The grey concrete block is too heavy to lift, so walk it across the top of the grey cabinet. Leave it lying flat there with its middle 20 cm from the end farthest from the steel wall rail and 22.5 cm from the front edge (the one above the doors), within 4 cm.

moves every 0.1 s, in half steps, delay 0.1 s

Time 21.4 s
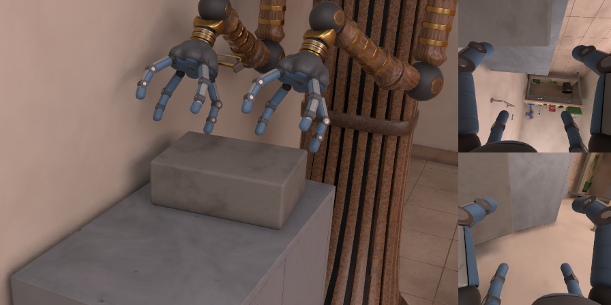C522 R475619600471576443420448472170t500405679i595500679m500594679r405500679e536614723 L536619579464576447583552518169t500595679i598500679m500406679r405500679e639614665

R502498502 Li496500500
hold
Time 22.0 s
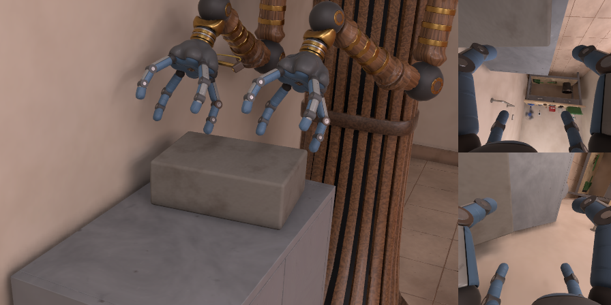C522 R475619600471576443420448472170t500405679i595500679m500594679r405500679e536614723 L536619579464577447583552518169t500595679i595500679m500406679r405500679e639614665

done
